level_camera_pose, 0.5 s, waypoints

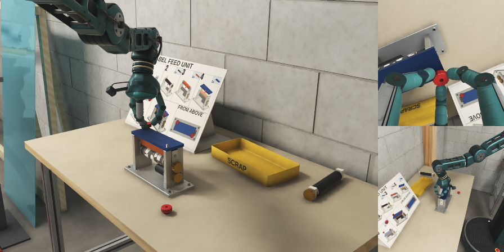R -126 402 1176, 4 98 19, 20 -20 96, 23, tips 0 -20 152, 17 10 151, -18 10 152. Base. Camera 552, 0 33 94, 100 0 0
R468601544504598519520480596023t500500500i500500500m500500500 B500500500

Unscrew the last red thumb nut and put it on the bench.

R469601544486598515431480570009t500506498i493496496m509495495
